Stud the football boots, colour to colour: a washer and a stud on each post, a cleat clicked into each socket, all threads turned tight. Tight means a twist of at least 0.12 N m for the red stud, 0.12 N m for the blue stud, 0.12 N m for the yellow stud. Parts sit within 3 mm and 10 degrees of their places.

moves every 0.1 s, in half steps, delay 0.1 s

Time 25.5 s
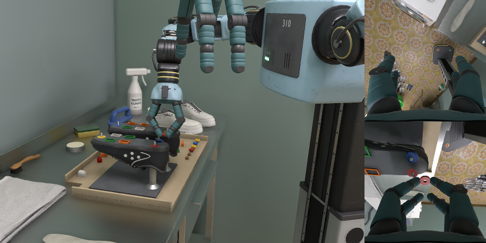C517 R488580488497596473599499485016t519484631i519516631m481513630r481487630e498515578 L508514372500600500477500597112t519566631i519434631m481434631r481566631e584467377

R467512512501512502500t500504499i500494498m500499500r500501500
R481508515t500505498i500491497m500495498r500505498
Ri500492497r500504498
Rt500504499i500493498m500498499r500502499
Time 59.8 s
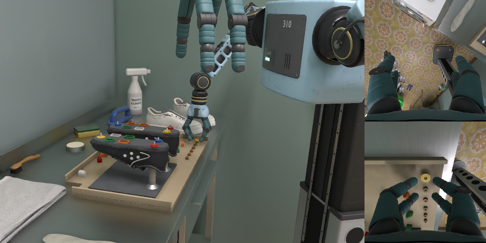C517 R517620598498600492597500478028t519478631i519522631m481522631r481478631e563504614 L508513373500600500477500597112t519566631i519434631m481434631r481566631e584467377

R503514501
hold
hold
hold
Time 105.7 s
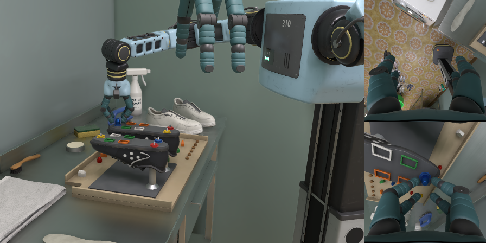C517 R448585542495598517404500471021t518482631i519519631m481518631r481482631e505520587 L508513373500600500477500597112t519566631i519434631m481434631r481566631e584467377

R498500501500474500500
hold
hold
hold
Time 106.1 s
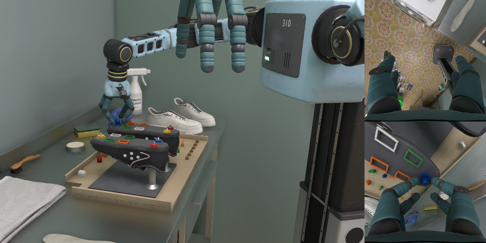C517 R447585542493598516408500460021t519481631i519519631m481519631r481481631e505519587 L508513372500600500477500597112t519566631i519434631m481434631r481566631e584467377

R503500501500498500500t500504500i500496500m500496500r500504500
R503500501500496500500
Ri500496500m500496500r500504500
R503500501t500504500i500496500m500496500r500504500
Rt500499500i500501500m500496500r500504500
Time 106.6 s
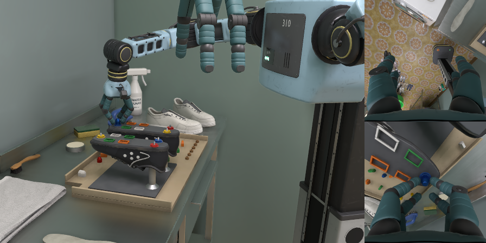C517 R447585542493598516409500459015t519484631i519516631m481515631r481485631e505519587 L508513373500600500477500597112t519566631i519434631m481434631r481566631e584467377

Rt500505498i500491497m500492497r500508497
Rt500517492i500472485m500475486r500525486
Rt500528484i500459471m500463472r500537472
Rt500529482i500457466m500466471r500534471
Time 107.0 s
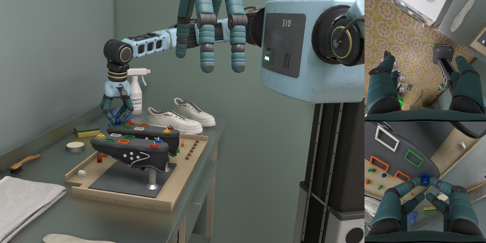C517 R447585542493598516409500459011t519486630i519513630m481505628r481495628e505519587 L508513373500600500477500597112t519566631i519434631m481434631r481566631e584467377

R506498501500504500500t500530482i500457466m500466472r500534472
R507498503500524500500t500529482
R509498503500546500500
R511498502500562500500
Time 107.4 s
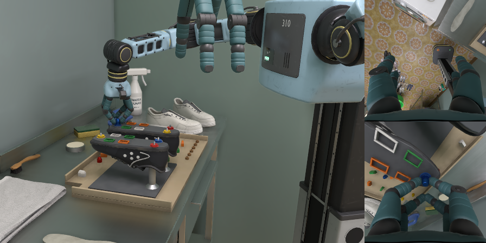C517 R448585542495598516405500469010t519487629i519513630m481505627r481495627e505520587 L508513373500600500477500597112t519566631i519434631m481434631r481566631e584467377

R513498501500568500500
R513498501500570500500
R513498501500568500500
R510498500500550500500
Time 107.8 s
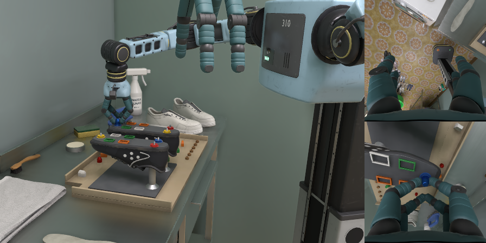C517 R450585542501599517400500508009t519488629i519513630m481505627r481495627e504521586 L508513372500600500477500597112t519566631i519434631m481434631r481566631e584467377

hold
hold
hold
hold
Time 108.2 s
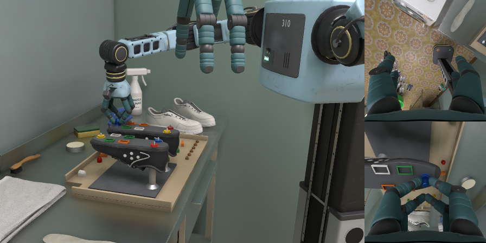C517 R450585542503598517402500519009t518488629i519513630m481505627r481495627e504521585 L508514372500600500477500597112t519566631i519434631m481434631r481566631e585467377

hold
R507498503500524500500e493494493
R511498502500546500500
R511498502500544500500
hold
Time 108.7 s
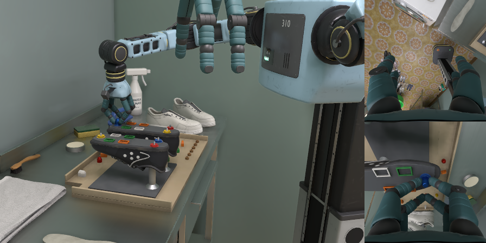C517 R451585542506598516406500534009t518488629i519513630m481505627r481495627e503521585 L508514372500600500477500597112t519566631i519434631m481434631r481566631e585467377

hold
hold
hold
R508498504500516500500t501528484i500457465
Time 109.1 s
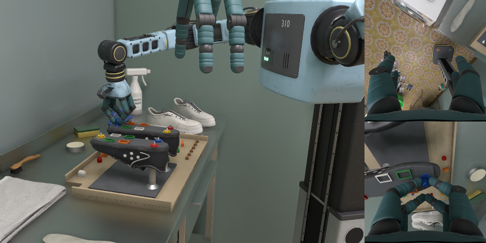C517 R451585542507598516409500540009t518488629i519513630m481505627r481495627e503521585 L508514372500600500477500597112t519566631i519434631m481434631r481566631e585467377

R509498503500530500500
R509498503500528500500
hold
hold
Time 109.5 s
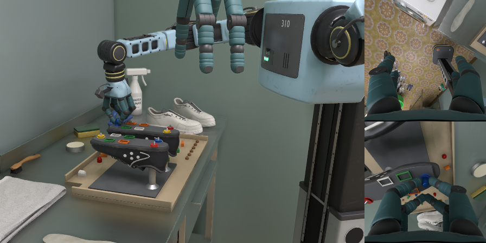C517 R451585541508599515414499552009t518488629i519513630m481505627r481495627e503521585 L508514372500600500477500597112t519566631i519434631m481434631r481566631e585467377

hold
hold
Rt500515493i500474486m500481488r500519488
Rt499500500i500499500m500500499r500500499
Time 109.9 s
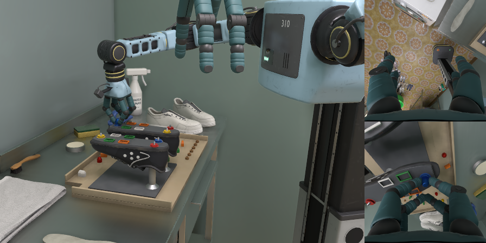C517 R451585542509599515415499553010t518487629i519513630m481505627r481495627e503521585 L508513372500600500477500597112t519566631i519434631m481434631r481566631e585467377

Rt500498500i500502500m500502500r500498500
R506500501500508500500t500497500i500503500m500503500r500497500
R508500497500544500500i500501499
R510500493499578498500
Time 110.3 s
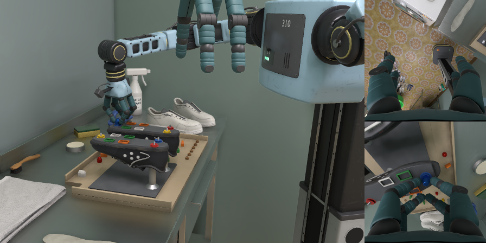C517 R452585542509598515417499556017t518485630i519518631m481508628r481492628e504521585 L508513373500600500477500597112t519566631i519434631m481434631r481566631e584467377

R508498494499572498500t500501500
hold
R504498499500516500500
hold
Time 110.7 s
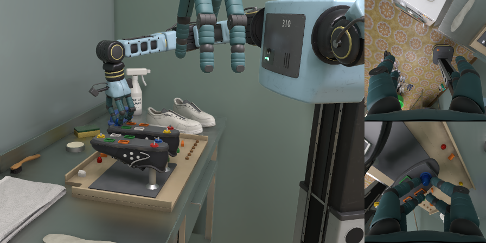C517 R453585541514598510441500581017t518485630i519518630m481508627r481491627e503522585 L508513373500600500477500597112t519566631i519434631m481434631r481566631e584467377

hold
hold
R501500502500498500500t501502502i500497501m500503504r500498504
hold
Rt500498501i500499501m500502503
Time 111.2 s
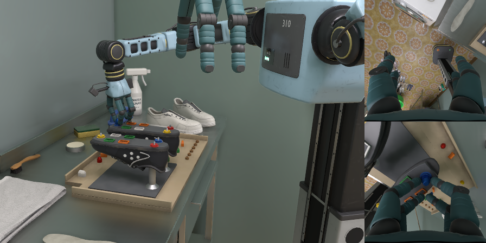C517 R453585541514598510442500581015t518485631i519517631m481510629r481490629e503522585 L508513373500600500477500597112t519566631i519434631m481434631r481566631e584467377

Rt500511494i500483492m500486493r500513493
Rt500522487i500467480m500470480r500529480
Rt500525485i500463474m500468475r500532475
Rt500525485i500462473m500470476r500530476
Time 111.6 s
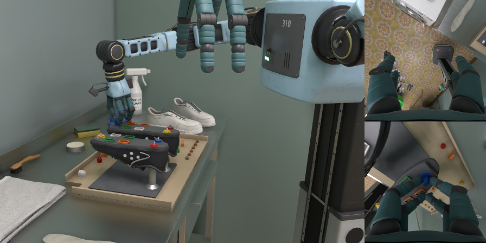C517 R453585541514598510441500581010t518488629i519514630m481505628r481495628e503522585 L508513373500600500477500597112t519566631i519434631m481434631r481566631e584467377

Rt500527484i500460470m500467473r500533473
Rt500527483i500459469m500467471r500533471
R499496498501504502500
R501496494501522502500
R502496492499546503500
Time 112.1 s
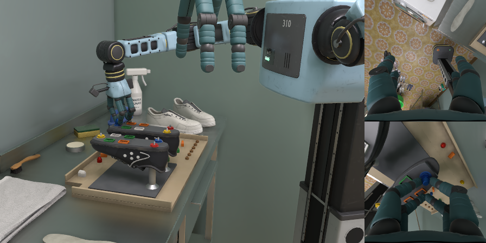C517 R453586541515598511444499583009t518488629i519514630m481505628r481495628e503522584 L508513373500600500477500597112t519566631i519434631m481434631r481566631e584467377

R503496491498562501500
R503496491498568501500e502498503
R503496493500550500500
hold
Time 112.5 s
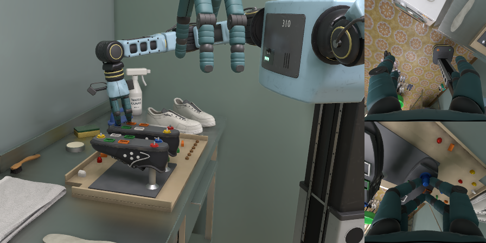C517 R453586539517598505475499597010t517488629i519514630m481505628r481495628e504523585 L508513373500600500477500597112t519566631i519434631m481434631r481566631e584467377

hold
hold
hold
R503498501498502501500
Rt502527483i499459468
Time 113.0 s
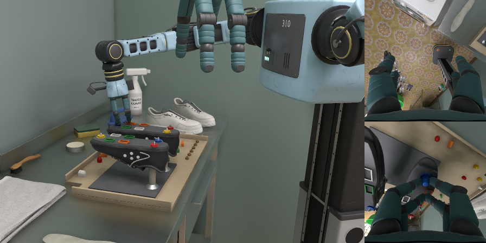C517 R454586539517598504479499598010t517488629i519514630m481505628r481495628e504523585 L508513373500600500477500597112t519566631i519434631m481434631r481566631e584467377

Rt501515493i499476487m500481488r500519488
Rt499500500i500500501m500501500r500501500
Rt500498500i500502500m500502500r500498500
Rt500497500i500503500m500503500r500497500
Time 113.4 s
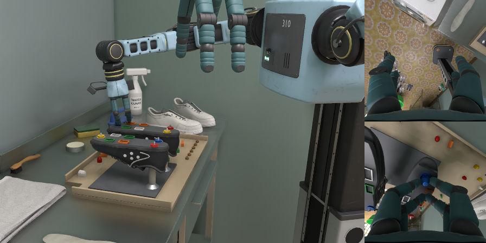C517 R454585539517599504479500598014t516486630i519516631m481507628r481494628e504522585 L508513373500600500477500597112t519566631i519434631m481434631r481566631e584467377

hold
R503498501
R503492501t500501500
R503478501
R503462505500496500500
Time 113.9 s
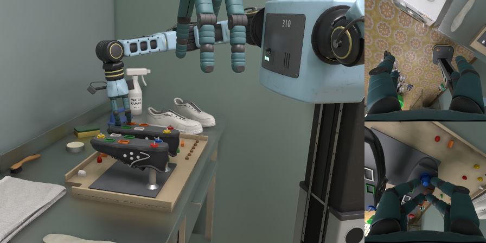C517 R454585539517599504479500598017t516485630i519518630m481509628r481492628e504522585 L508513373500600500477500597112t519566631i519434631m481434631r481566631e584467377

R505448514500492500500t501499500i500499500m500505501r500495501
R509456535500476500500t501497501i500500501m500507502r500492502
R514478568499454503500t502497501m500508502r500492502
R520508593499434503500t501497501i500501500m500506502r500494502
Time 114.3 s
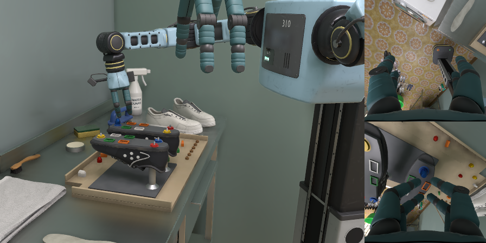C517 R454578542516599505472500596018t517484630i519518631m481513629r481487629e506520589 L508514372500600500477500597112t519566631i519434631m481434631r481566631e584467377

R521530606499422503500i500501500r500496502
R520546607498414501500m500503501r500497501
R516554602497410502500
R513558598497406502500
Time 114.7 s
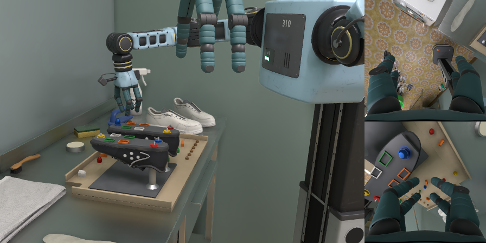C517 R457583559511599510433500574021t518481631i519518631m481518631r481482631e515519598 L508513373500600500477500597112t519566631i519434631m481434631r481566631e584467377

R512562593497406502500
R510568590497404502500
R510572585497404502500
R507576582497404502500
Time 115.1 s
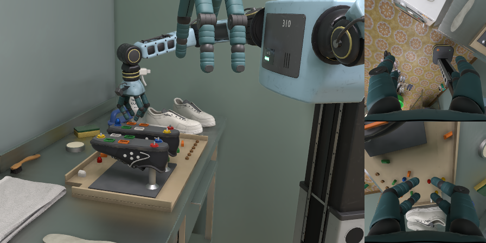C517 R459594575504599511404500528021t518481631i519519631m481519631r481481631e523519604 L508513373500600500477500597112t519566631i519434631m481434631r481566631e584467377

R507580578497408502500
R507580568496416501500
R505576557497428499500
R505566543498446501500
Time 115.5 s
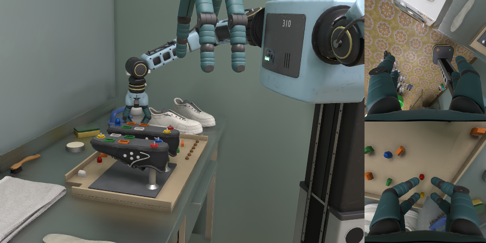C517 R459607587498600509403500477021t518481631i519519631m481519631r481481631e526520605 L508513373500600500477500597112t519566631i519434631m481434631r481566631e584467377

R506554530500466500500e494508495
R505536518
R504518509
hold
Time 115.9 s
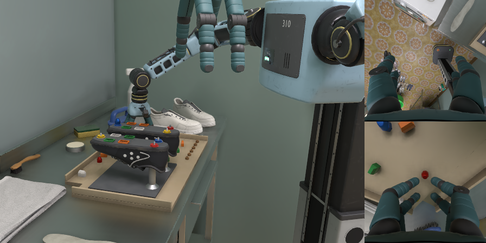C517 R460616592497600508409500459021t518481631i519519631m481519631r481481631e525521604 L508513373500600500477500597112t519566631i519434631m481434631r481566631e584467377

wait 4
R502498499
hold
hold
R502506496
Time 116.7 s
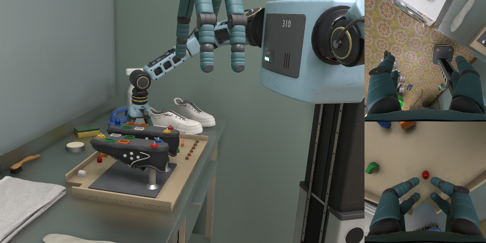C517 R460617593497600508409500459021t518481631i519519631m481519631r481481631e525521604 L508513373500600500477500597112t519566631i519434631m481434631r481566631e584467377

R502514496498498501500
R502522496
R502522499
R503520501
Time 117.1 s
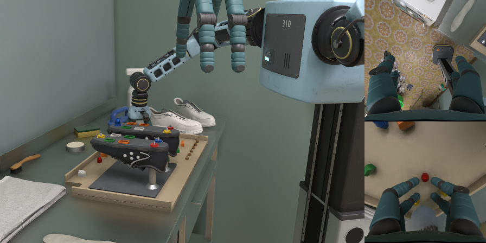C517 R460620592496600508409500458021t518481631i519519631m481519631r481481631e524523604 L508513373500600500477500597112t519566631i519434631m481434631r481566631e584467377

R503514501
hold
hold
hold
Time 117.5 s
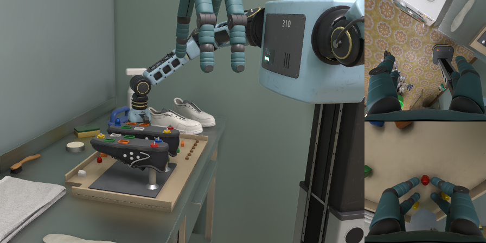C517 R460622592496600508409500458021t518481631i519519631m481519631r481481631e523523603 L508513373500600500477500597112t519566631i519434631m481434631r481566631e584467377

hold
Rt500504500i500496500m500495500r500505500
R502500499
Rt500504500i500496500
Rt500507498i500488496m500488496r500512496
Rt500516492i500474487m500476487r500525487
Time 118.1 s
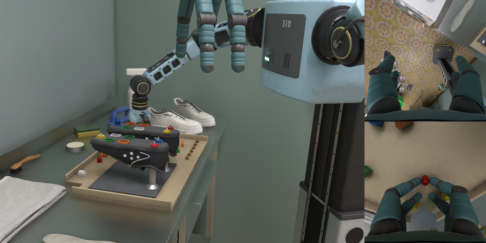C517 R460622592496600508409500458013t518485631i519515631m481512630r481488630e523524603 L508513373500600500477500597112t519566631i519434631m481434631r481566631e584467377

Rt500520490i500469482m500472483r500528483
Rt500516493i500475487m500484491r500516491
R503496501t501513495i500478489m500488494r500513493
R503488501t501511495i500480490m500489494r500511494
